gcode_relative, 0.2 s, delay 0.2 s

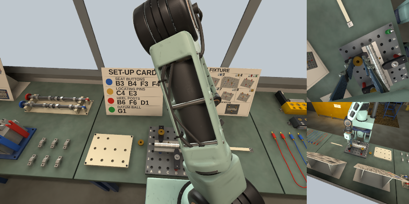R 358 -41 107, 0 0 -100, -98 19 0, 33. Base. Camera -4 140 786, 63 4 -77, 6 -100 0

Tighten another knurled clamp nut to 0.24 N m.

G91 G1 X-0.4 Y-0.1 Z-0.1 A0.1 B0.0 C-16.9 S25.2
